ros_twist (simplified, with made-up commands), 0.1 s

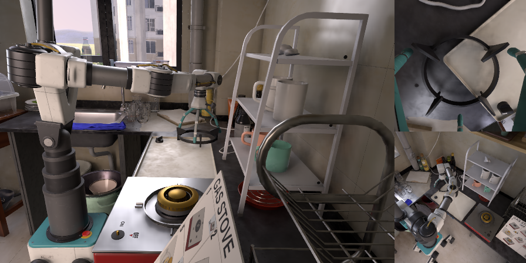R 596 206 23, -2 -3 -100, -94 -33 3, 175, tips 0 -125 183, 108 62 183, -107 62 182. Base. Camera 511 -1002 465, 6 94 -32, 100 -6 3

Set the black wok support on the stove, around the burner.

twist: {linear: {x: 0.000, y: 0.000, z: 0.000}, angular: {x: 0.00, y: 0.00, z: 0.00}}
gripper: {position: 0.175}
thumb: {thumb_x: 0.000, thumb_y: 0.032, thumb_z: 0.011}
index: {index_x: -0.027, index_y: -0.015, index_z: 0.013}
middle: {middle_x: 0.027, middle_y: -0.015, middle_z: 0.010}
cmd_vel: {linear: {x: 0.000, y: 0.000}, angular: {z: 0.00}}
